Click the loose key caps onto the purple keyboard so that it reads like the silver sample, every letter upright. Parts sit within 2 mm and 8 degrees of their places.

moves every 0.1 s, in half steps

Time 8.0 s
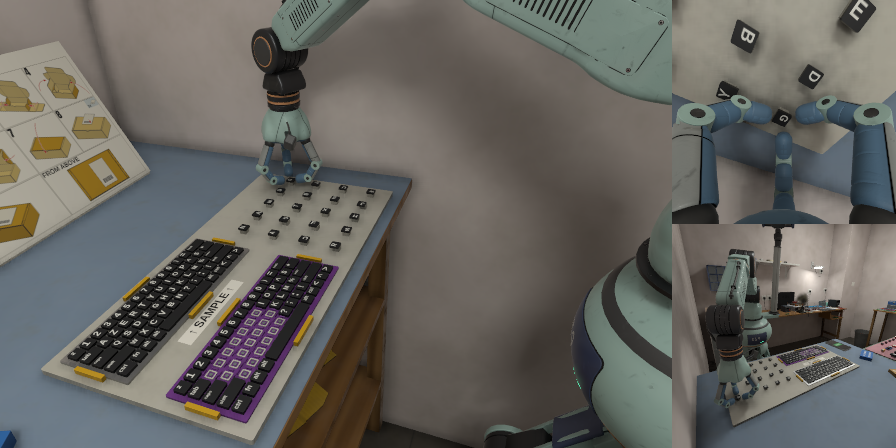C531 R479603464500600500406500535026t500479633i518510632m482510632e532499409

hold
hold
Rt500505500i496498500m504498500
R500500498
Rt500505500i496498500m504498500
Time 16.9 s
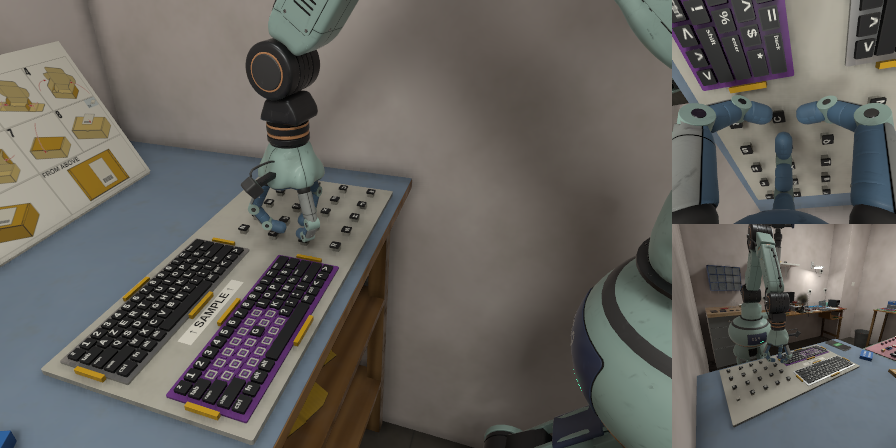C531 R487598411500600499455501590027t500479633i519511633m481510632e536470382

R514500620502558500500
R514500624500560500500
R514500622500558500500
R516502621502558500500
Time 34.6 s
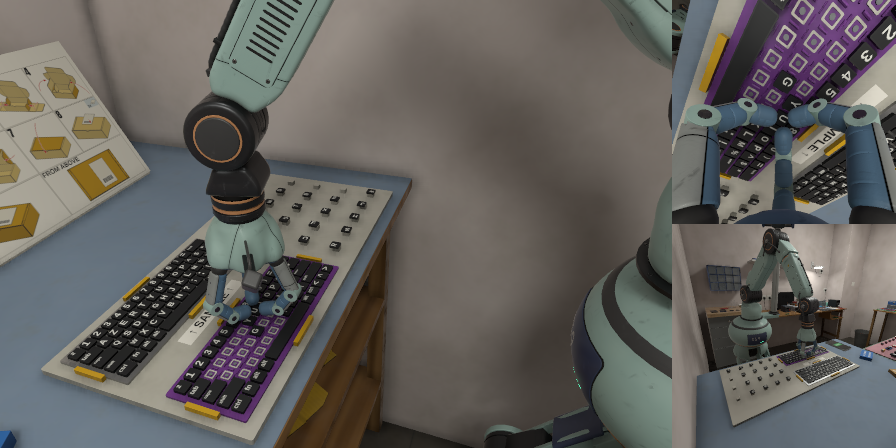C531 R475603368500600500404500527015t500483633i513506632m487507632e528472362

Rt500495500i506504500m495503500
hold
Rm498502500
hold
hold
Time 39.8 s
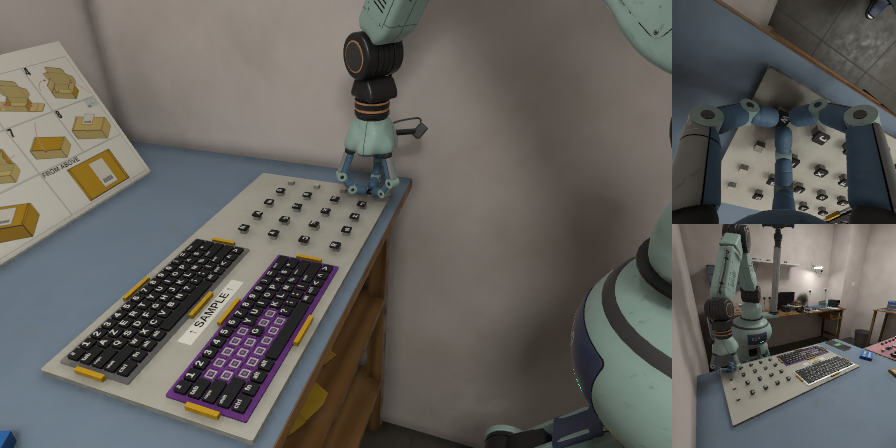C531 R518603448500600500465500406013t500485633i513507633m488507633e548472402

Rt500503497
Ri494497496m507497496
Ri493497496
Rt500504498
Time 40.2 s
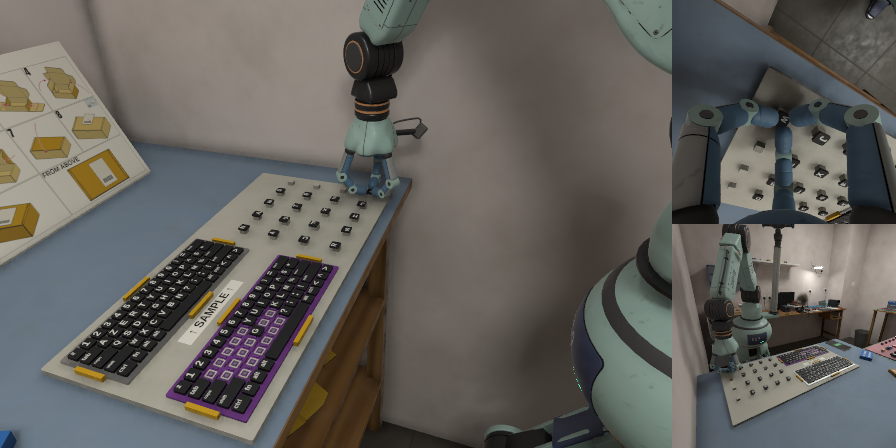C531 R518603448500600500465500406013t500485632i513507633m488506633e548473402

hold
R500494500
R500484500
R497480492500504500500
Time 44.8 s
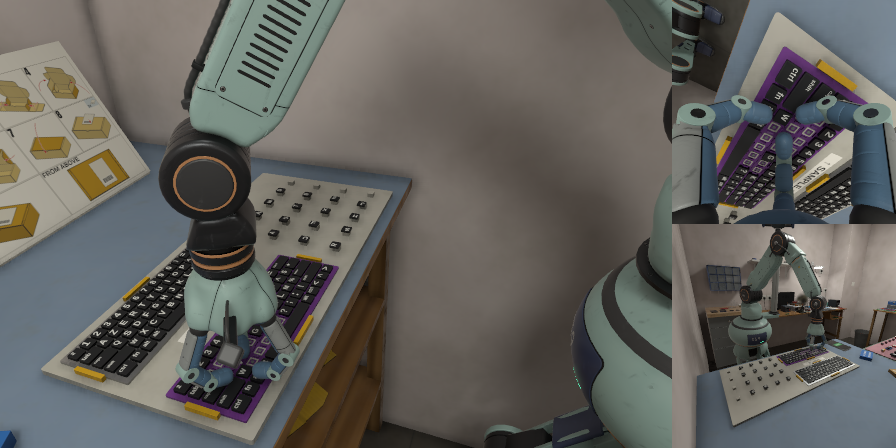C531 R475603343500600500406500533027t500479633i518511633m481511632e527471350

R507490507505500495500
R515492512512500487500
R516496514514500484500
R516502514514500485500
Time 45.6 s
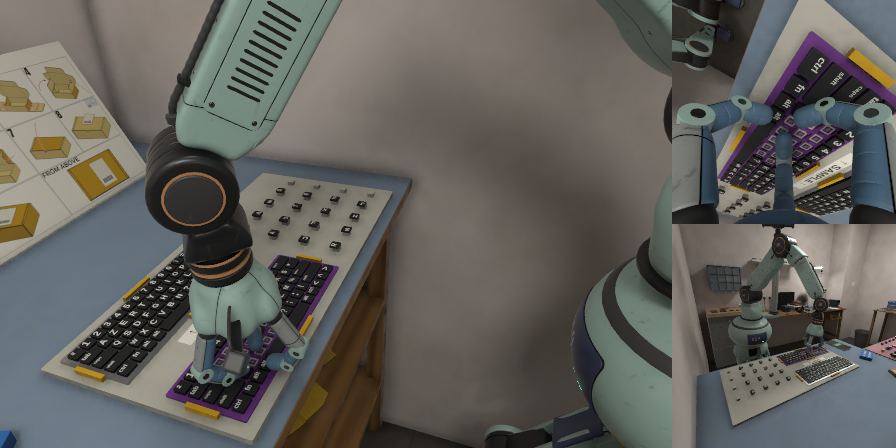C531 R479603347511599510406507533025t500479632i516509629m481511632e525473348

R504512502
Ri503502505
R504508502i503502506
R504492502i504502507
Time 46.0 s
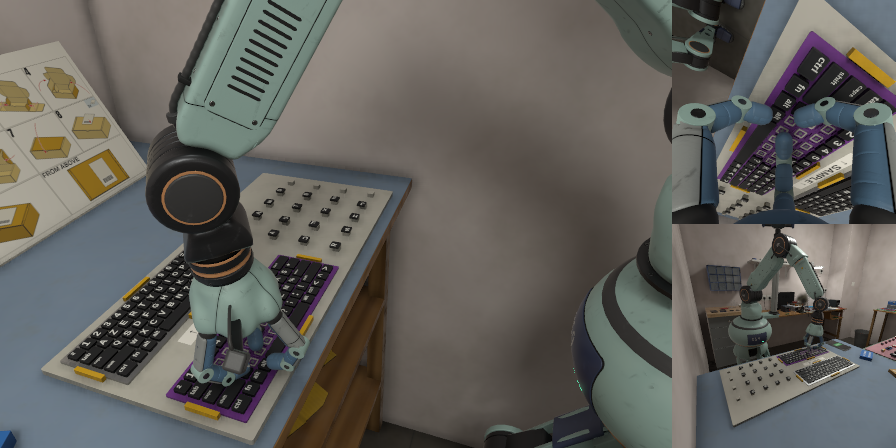C531 R479603347511599510406507533025t500479633i517510630m481511632e525473349

R504476504500500498500i504503507
R502470520498500504500
R499474542493500507500i500500499
R497486578491500509500i498499497
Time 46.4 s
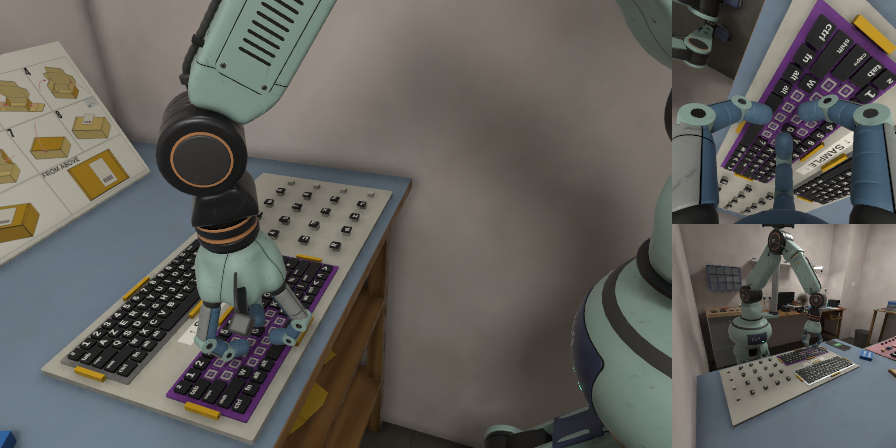C531 R479598351509599507406506533028t500479633i520512636m481511632e529469352

R495494610491500511500
R497500629491502511500
R497500633493502509500
R494500634497500506500
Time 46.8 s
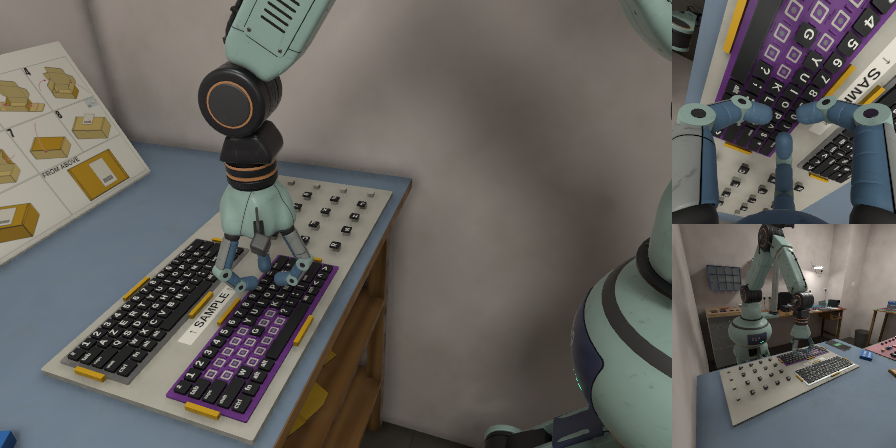C531 R478598381501600500406501534027t500479633i518511633m481511632e532468366

R494500634500500502500
R495500632
R495500632
R496502634
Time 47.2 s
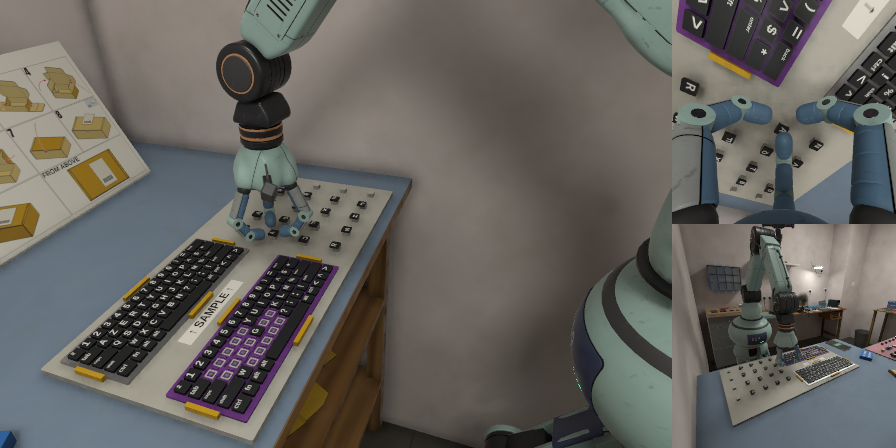C531 R477597410500600499406501534027t500479633i518511633m481511632e532473380

R495502630502502500500
R495500632
R495500630
R496500618
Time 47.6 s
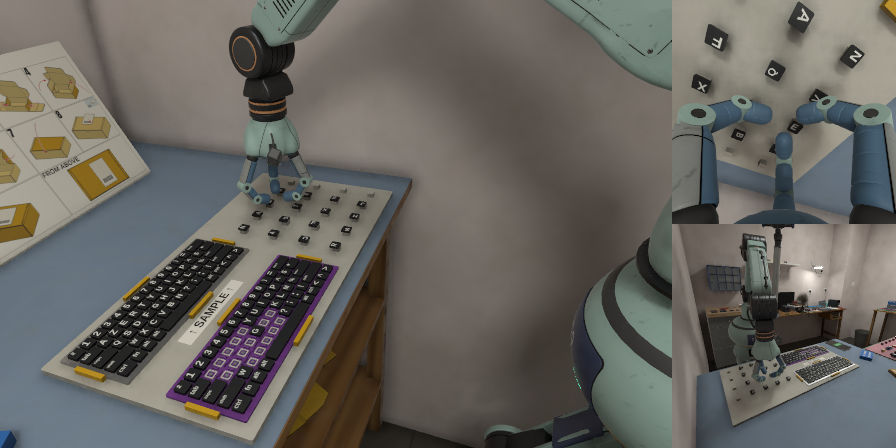C531 R476598439500600499406501535027t500479633i518511633m481511632e531483394

R496502602
R498512570
R499520542
R498524520
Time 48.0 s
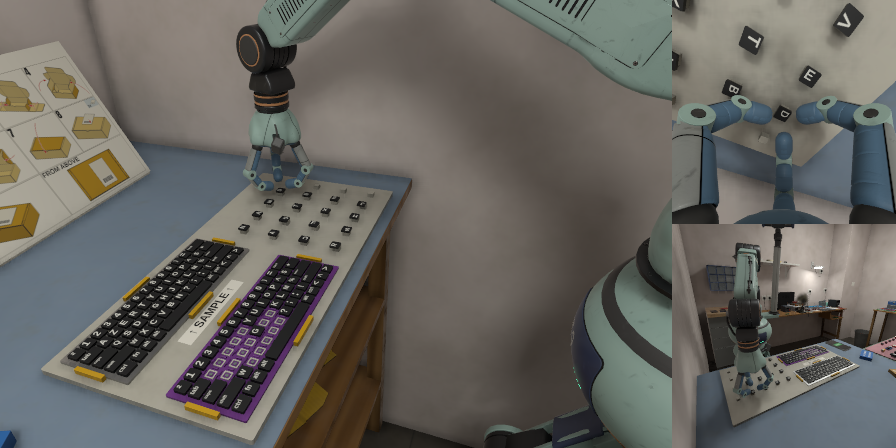C531 R476600452500600499406501535027t500479633i518511633m481511632e531493402

R499524506
R500514500
hold
hold
hold
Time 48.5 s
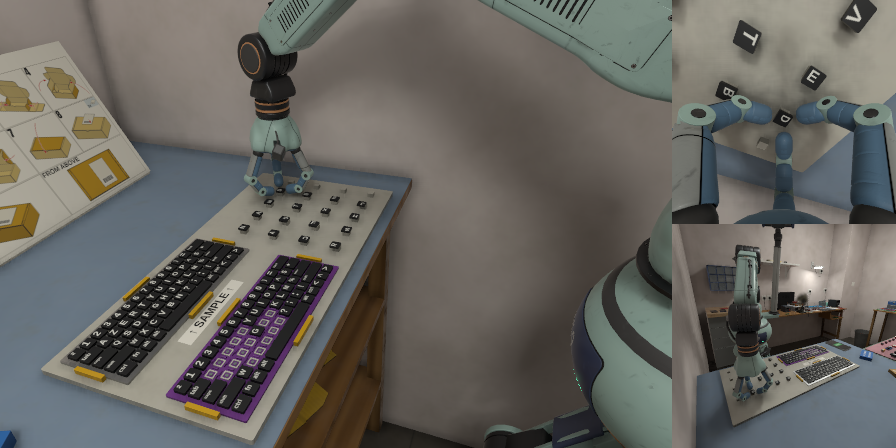C531 R476603453500600500406500535027t500479633i518511633m481511632e530495403

Rt500505500i495497500m504498500
R498502498
Ri495497500m504498500
Rt500504500i495497499m504497500
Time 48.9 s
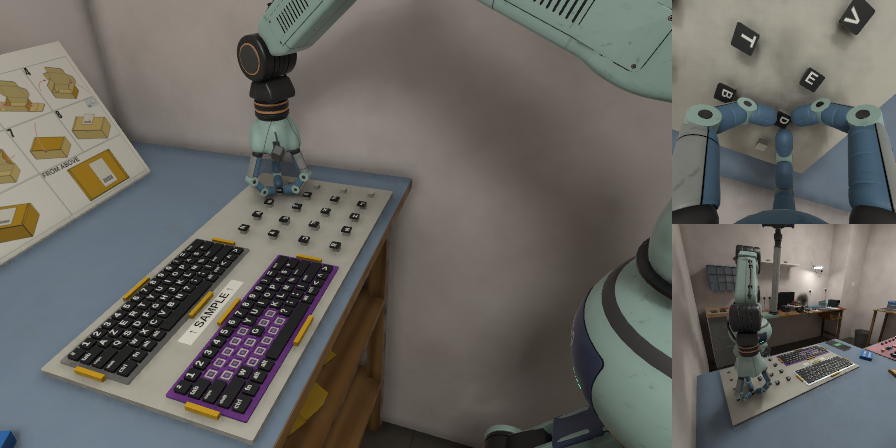C531 R475603452500600500406500535017t500484633i513508633m485509632e530495403

Rt500504500i495497499m504497500
Rt500504500i495497500m504497500
Rt500501498i498498498m502499498
Rt500502497i495497496m505497496
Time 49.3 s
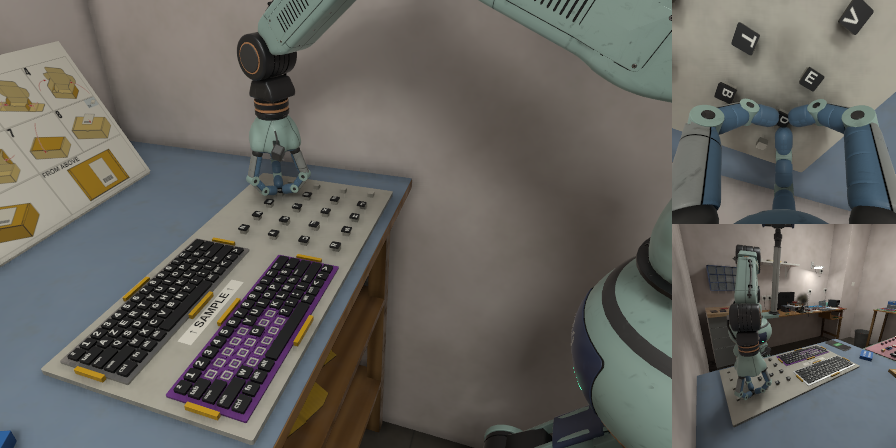C531 R475603452500600500406500535013t500486633i512507634m486508634e530494403

hold
Ri495498496
Rt500503498i494498496m505498496
Rm506497496
hold
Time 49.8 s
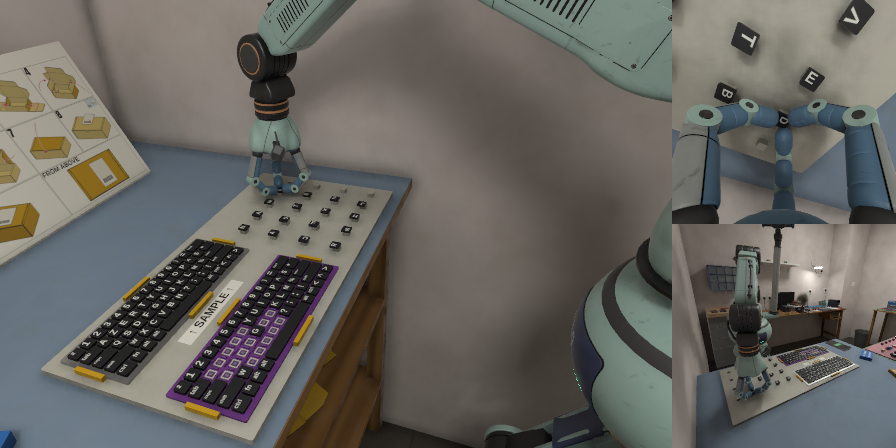C531 R475603452500600500406500535013t500485632i512506633m487507632e530495403

hold
R500494500
R500482500
R499478492
R499486474
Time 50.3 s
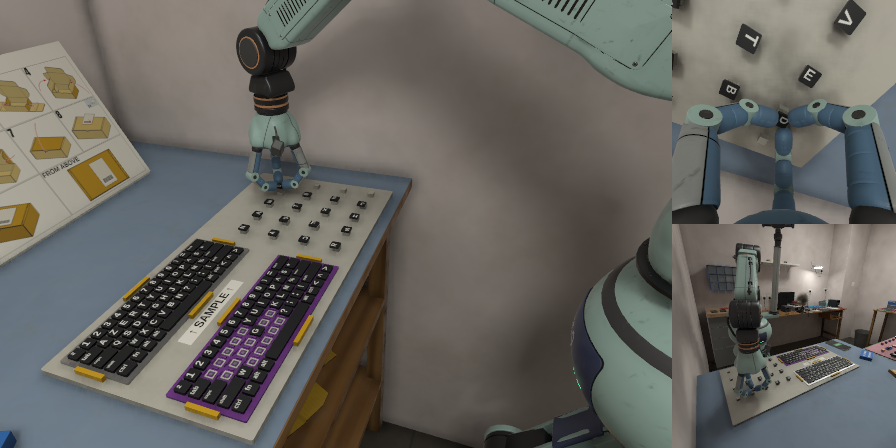C531 R475600452500600500406500535013t500485632i512506633m487507632e531493402

R499494443
R498496409
R497498385
R496500375
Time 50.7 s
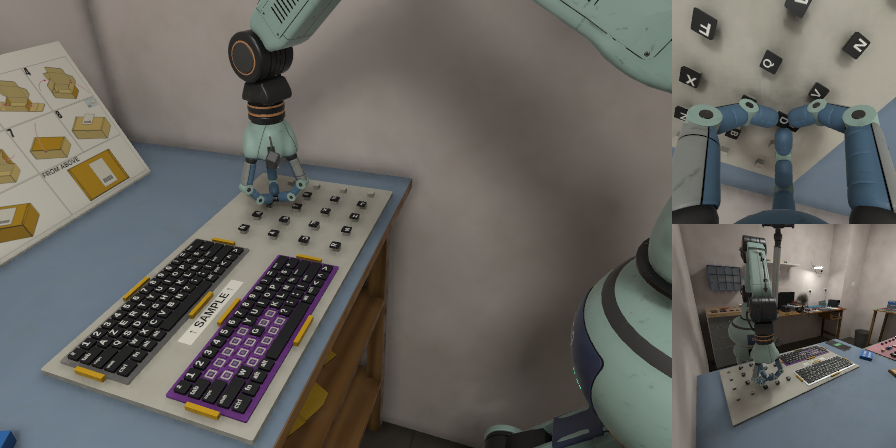C531 R475599434500600500406500535013t500485632i512506633m487507632e530483393

R497500373
R497500371
R499500373498498500500
R499500373
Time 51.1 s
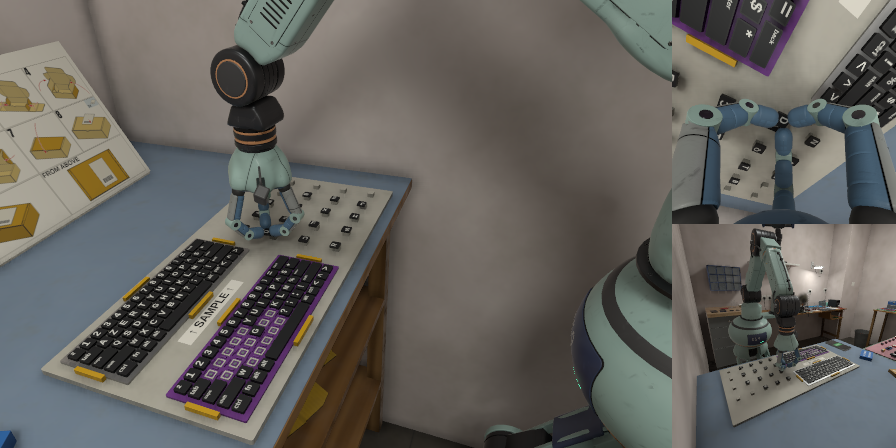C531 R474599410500600501406500535013t500485632i512506633m487507632e530475380

R497498371
R497498373
R497500373
R497500371
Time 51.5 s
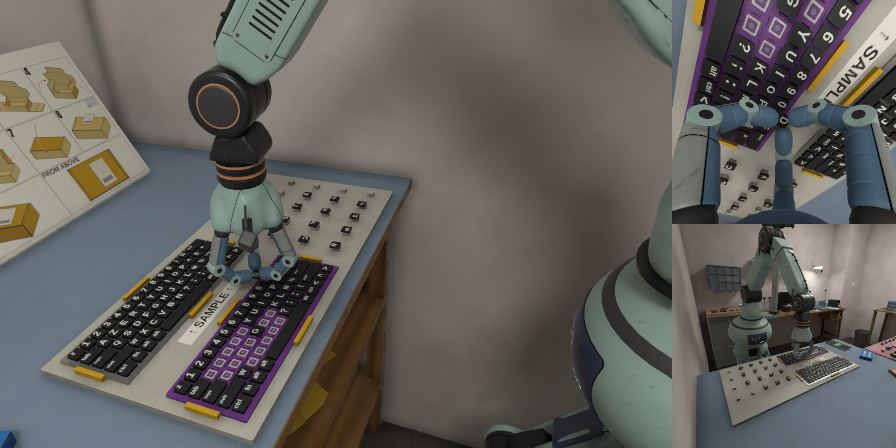C531 R474599378500600501406500534013t500485632i512506633m487507632e529471366

R498500381498498500500
R499500391
R500502417
R498506445
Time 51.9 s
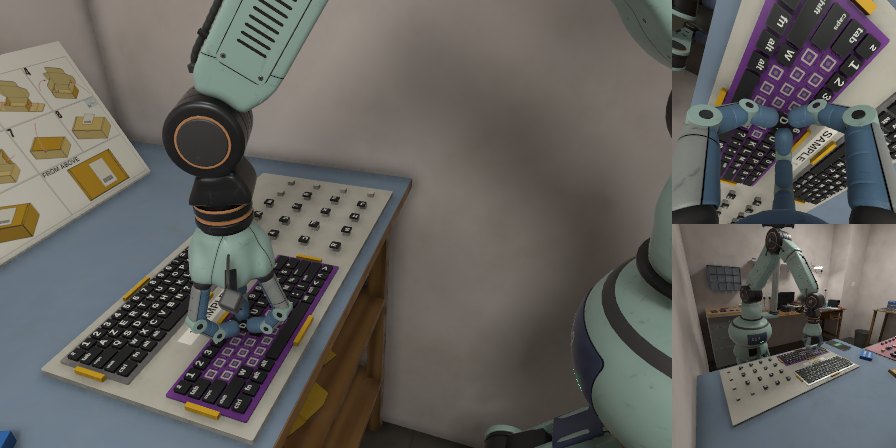C531 R473599355500600500406500533013t500485632i512506633m487507632e529470356

R499514472i493498495
R499520488
R500518498
R500510502
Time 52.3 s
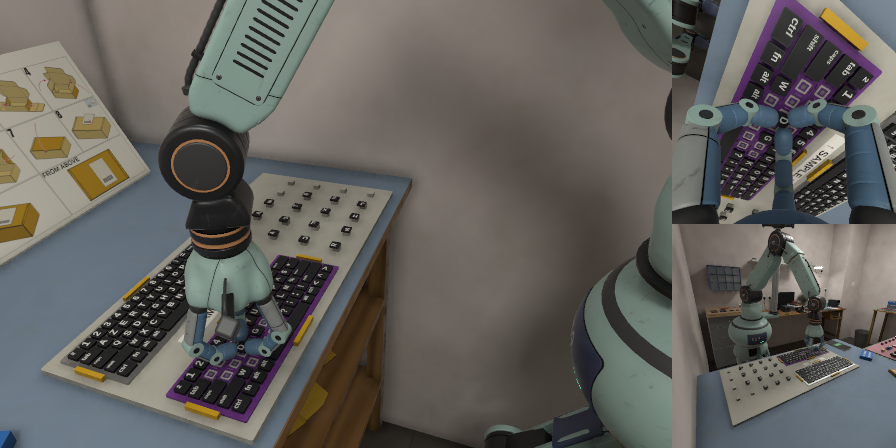C531 R473603351500600500406500533013t500485632i512506633m486507632e527472354

hold
hold
Rt500502499i495498496m504498497
Rt500501500i498499499m501499499
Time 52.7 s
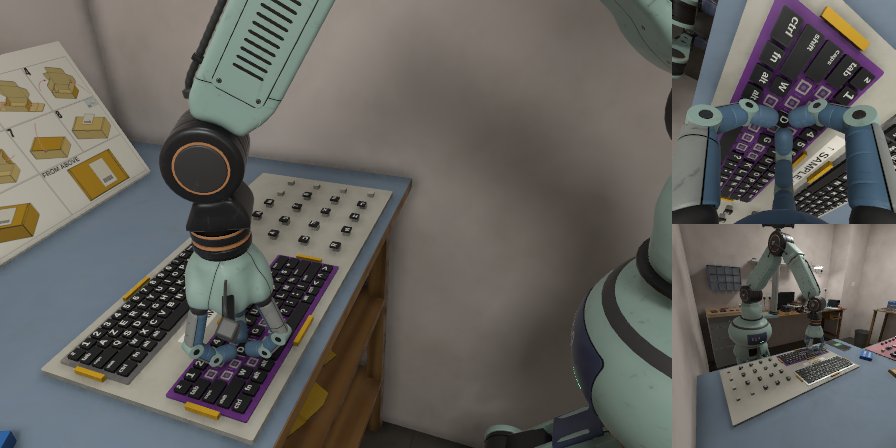C531 R473603351500600500406500533013t500485632i512507633m487507632e526472354

Rt500499500i501501500m499501500
Rt500497500i503502500m497502500
Rt500494500i505503500m495503500
Ri506503500
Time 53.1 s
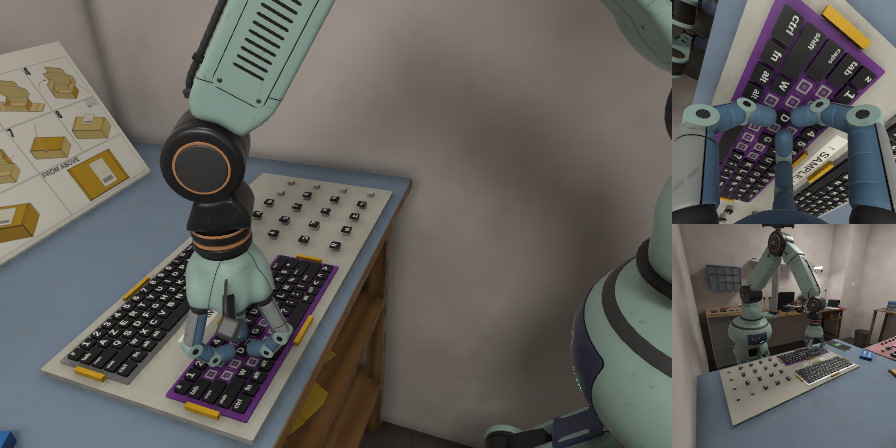C531 R473603351500600500406500533019t500482632i514508633m485509632e526472354

Ri504502500m497502501
hold
hold
hold
R500494500
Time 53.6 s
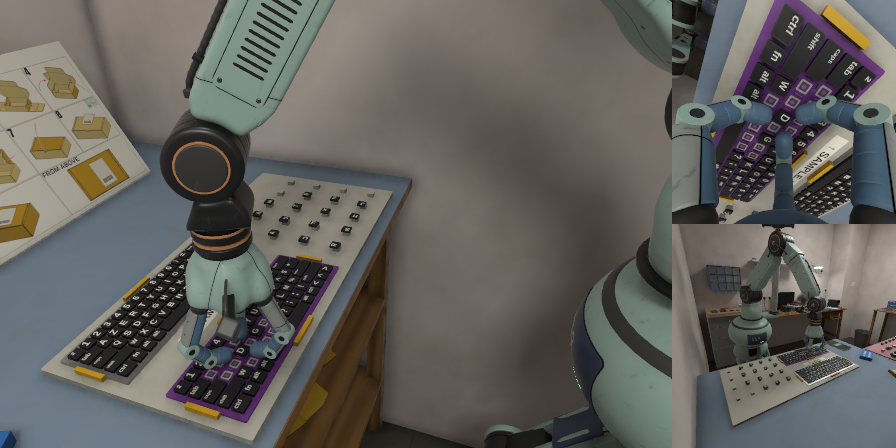C531 R473603351500600500406500533026t500479632i518510633m482510633e526472354

R502490500502500498500
R507490505507500493500
R515492512512500487500
R518494514512500485500
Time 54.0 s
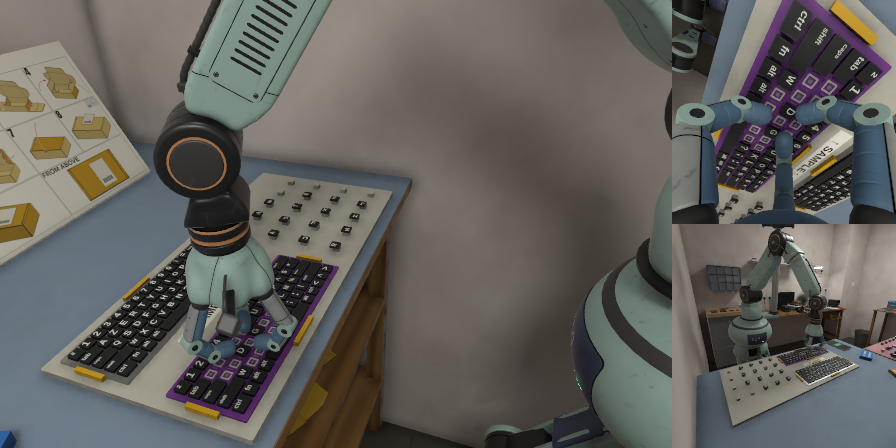C531 R475601353505600504406503533026t500479632i518510633m482510633e527471353

R517500512512500485500
R509514507509500491500
R504528502
R502522500
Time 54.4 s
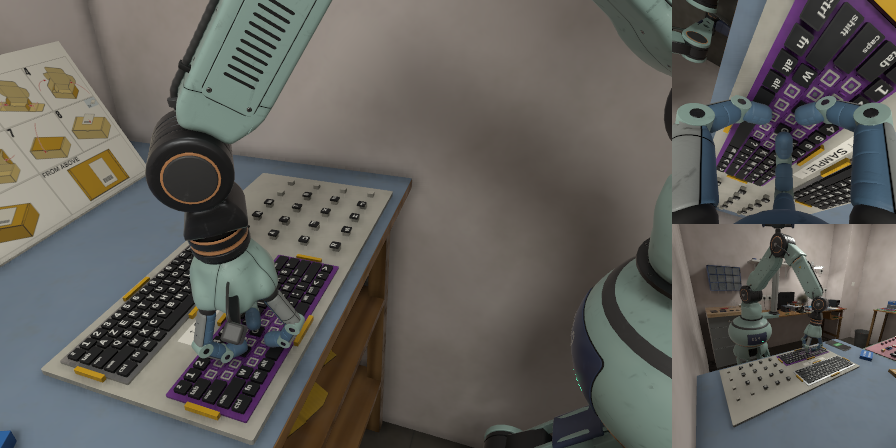C531 R477603354511599510406507533025t500479632i517509630m482510633e525474352

hold
Ri502502504
Ri502502505
R504508502
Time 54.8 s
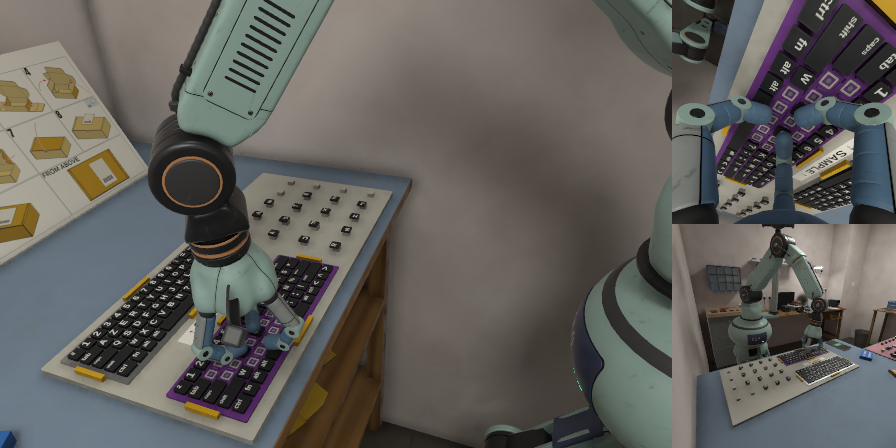C531 R477603354511599510406507533025t500479632i517509629m482511633e525474352

R504492502i503502506
R504476504500500498500i503503506
R504470521498500504500i502502504
R507474543493500507500i499500499
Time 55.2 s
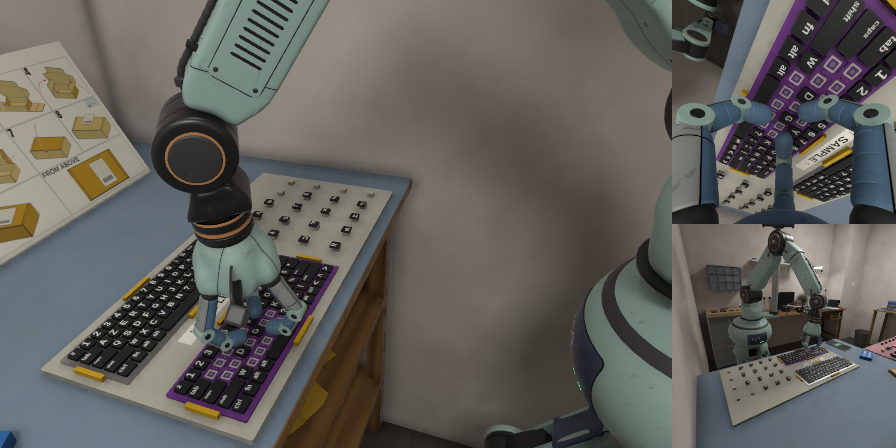C531 R478599356510599509406506533028t500479632i520512635m482511633e527471354

R509484580491500509500i498499497
R513494614491500509500
R515500631491502511500
R516500637493502511500
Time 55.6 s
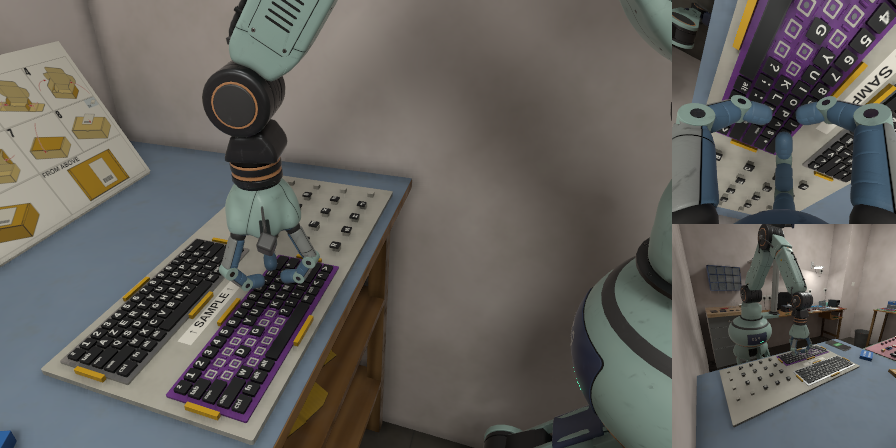C531 R481598382502600501406501534026t500479632i518511633m482511633e532467366

R516500637
R514500637
R515500635500502500500
R517500635
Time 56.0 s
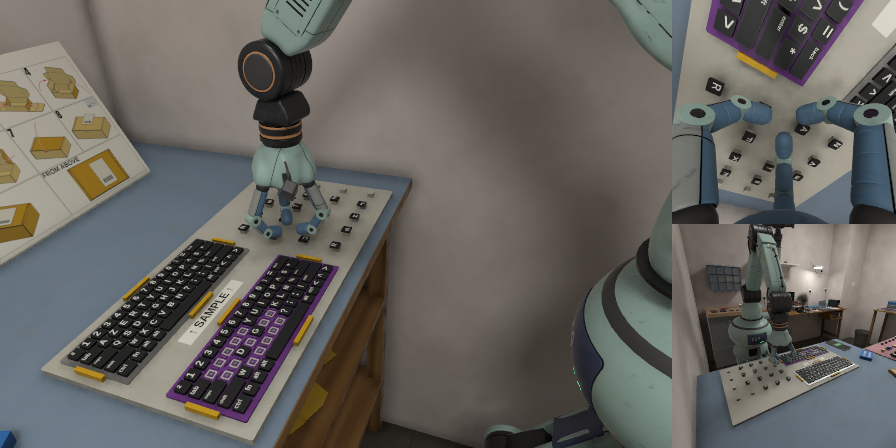C531 R484597411500600499406500535026t500479632i518511633m482511633e535470380

R516500637
R515502635
R514502620
R512502604
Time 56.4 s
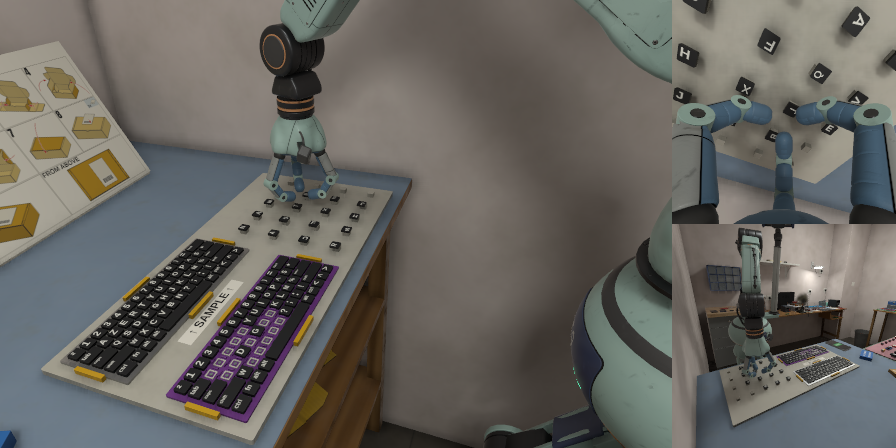C531 R487597439500600499406500535026t500479632i518511633m482511633e536477394

R510510574
R505520543
R502524520
R499524506502502500500
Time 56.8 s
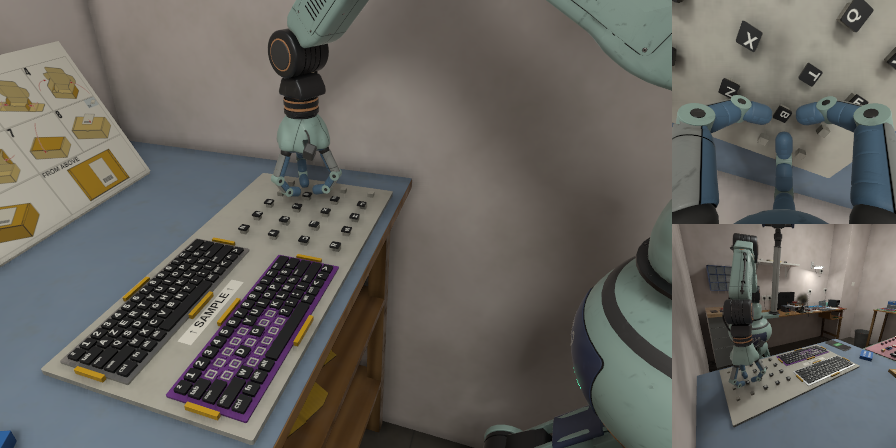C531 R488602448500600499406500535026t500479632i518511633m482511633e536483401

R498514500
hold
hold
R502500498t500505500i496497500m504497500
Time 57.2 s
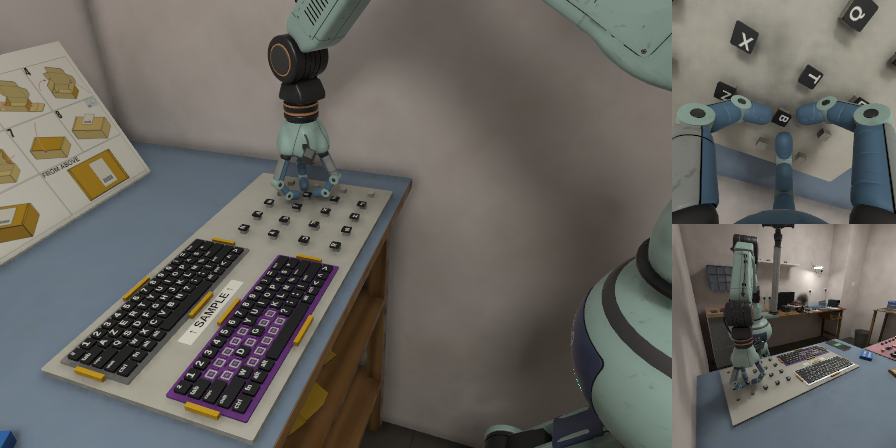C531 R488603448500600500406500535026t500479632i518511633m482511633e535484401

hold
Ri496497500m505497500
Rt500504500i496497500m505498500
Ri496497500m505498500
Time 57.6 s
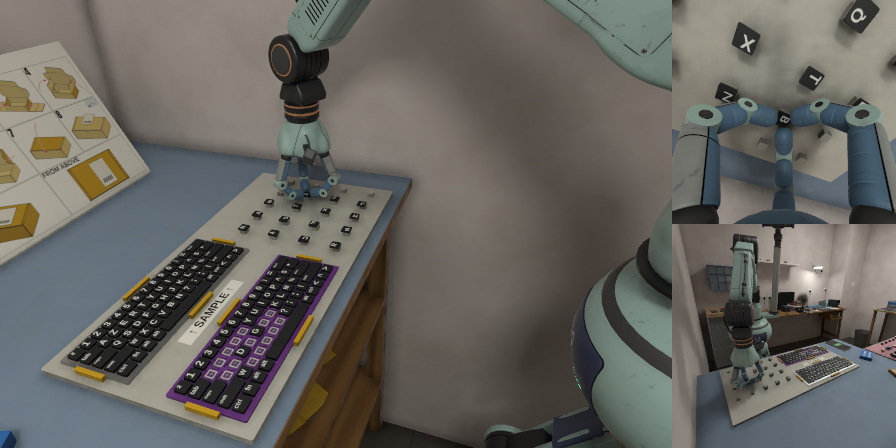C531 R488603447500600500406500535014t500485633i513507633m487507633e536484401

Rt500504500i496498500m505497500
Rt500500499i498499498m502499498
Rt500502498i495498496m505497496
R500492500t500502497m505497495
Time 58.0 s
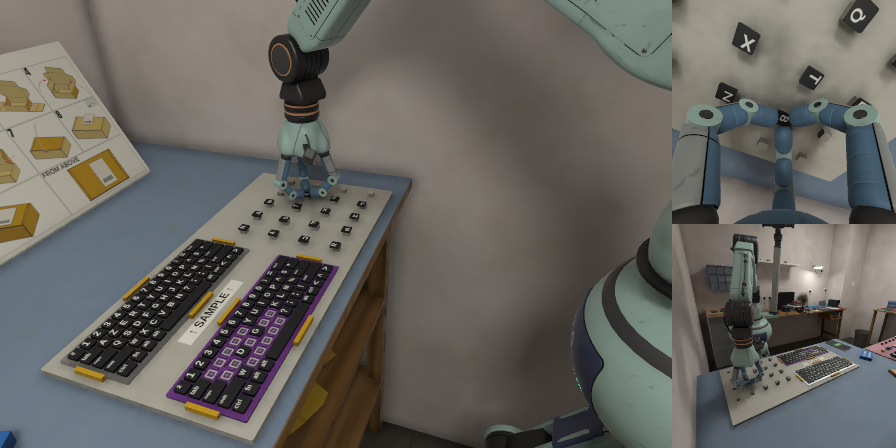C531 R488603447500600500406500535013t500485633i513507633m488507633e536484401

R500480496i495497496
R498480482t500504498i494497496m506497496
R496490461t500504498
R494496427
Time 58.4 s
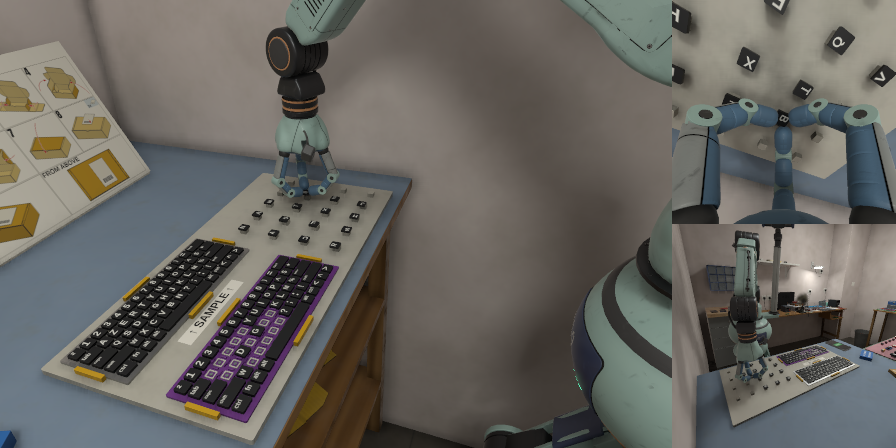C531 R488600443500600500406500535013t500485633i513507633m488506633e536480398

R490498394500498500500
R490500378
R491500372
R489500370
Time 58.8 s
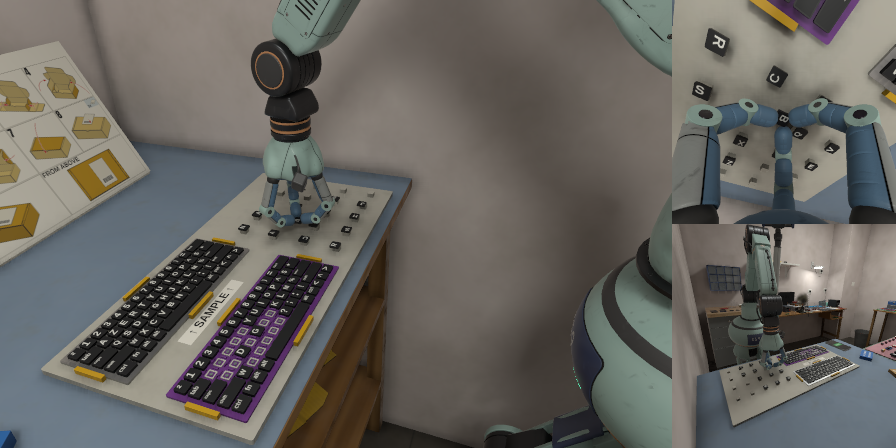C531 R486599415500600501406499535013t500485633i513507633m488506633e535473385

R489500372498498500500
R489498372
R491498372
R491500372
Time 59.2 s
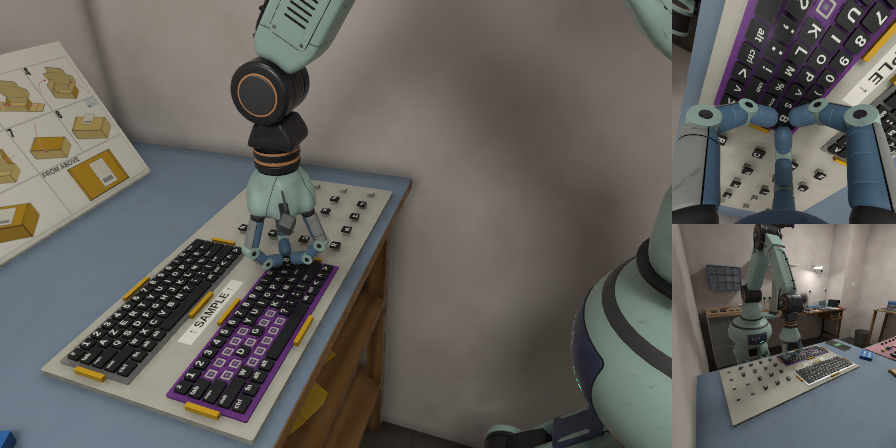C531 R484599387500600501406500534013t500485633i513507633m488506633e534468372

R490500374
R491500384498498500500
R491500400
R494504433
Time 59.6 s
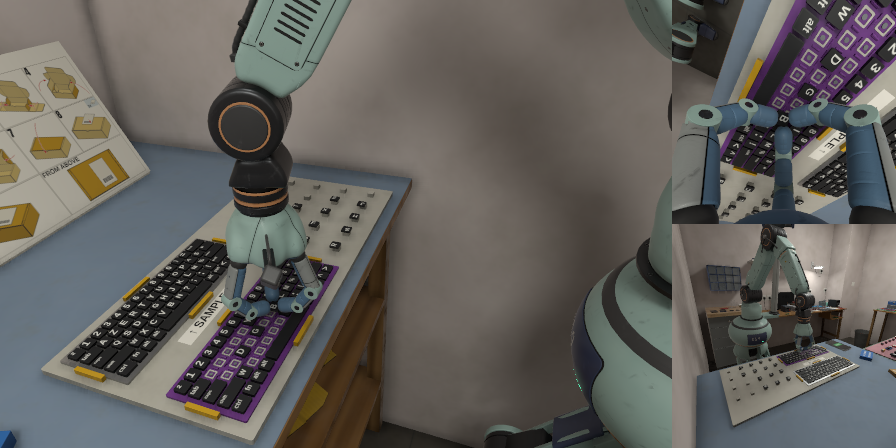C531 R482599364500600501406499533013t500485633i513507633m488506633e533466361

R496510461
R498518482
R501522494
R500514500
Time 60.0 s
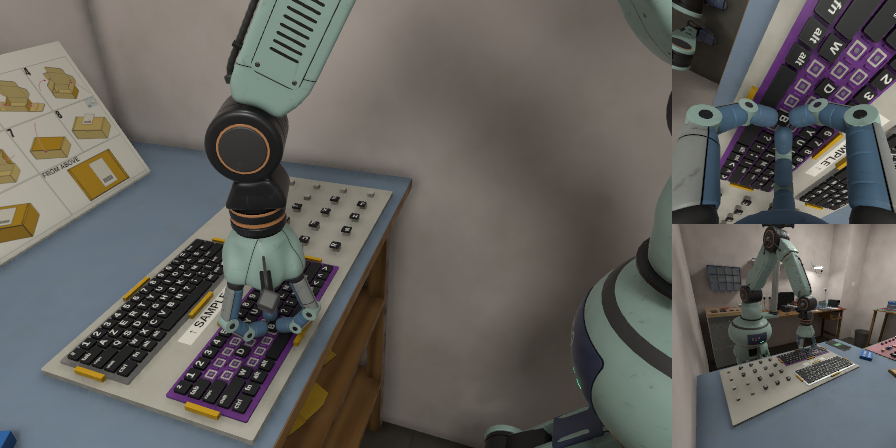C531 R481602360500600500406500533013t500485633i513507633m488506633e530468358

hold
R500500500
hold
Rt500503498i496498497m505498497
Rt500501499i498499499m502499499
Rt500499500i501501500m499501500
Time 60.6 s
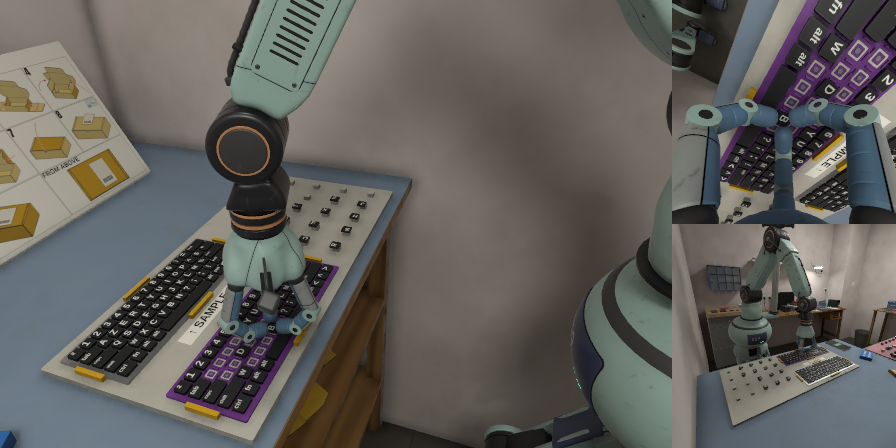C531 R481603360500600500406500533013t500485632i513507633m488506633e530468358

Rt500496500i503502500m497502500
Rt500494500i505503500m495503500
Ri505503500m494503500
Rm496502500
